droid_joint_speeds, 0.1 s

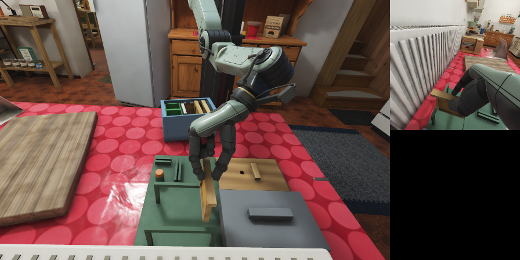R joints -75 51 50 -43 -86 111, 430 704 229, 24 40 -88, 87 -50 1, 4, tips 19 40 148, 21 71 150, 8 54 76, -14 52 68. Torso joints 659. Base. Camera 600 904 539, -43 -67 -60, -86 50 5

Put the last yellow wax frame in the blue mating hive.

[0.00, 0.00, -0.03, 0.00, 0.02, 0.02, 1.00, 0.000, 0.000, 0.000, 0.000, 0.000, 0.000, 0.000, 0.000, 0.000, 0.000, 0.000, 0.000, 0.088, 0.000, 0.000, 0.00]
